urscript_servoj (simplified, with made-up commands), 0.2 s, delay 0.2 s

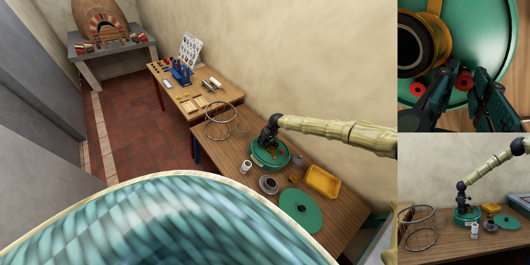R joints 94 10 50 79 -76 -53 -160, 793 52 826, 0 0 -100, -69 72 0, 24. Torso joints 782. Base. Camera 105 50 1622, 46 40 -80, 66 -75 0
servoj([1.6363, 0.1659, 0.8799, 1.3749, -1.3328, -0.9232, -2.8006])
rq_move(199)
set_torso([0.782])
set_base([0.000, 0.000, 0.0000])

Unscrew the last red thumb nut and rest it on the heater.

servoj([1.6198, 0.2109, 0.9571, 1.4067, -1.3965, -0.9838, -2.6858])
rq_move(222)
set_torso([0.776])
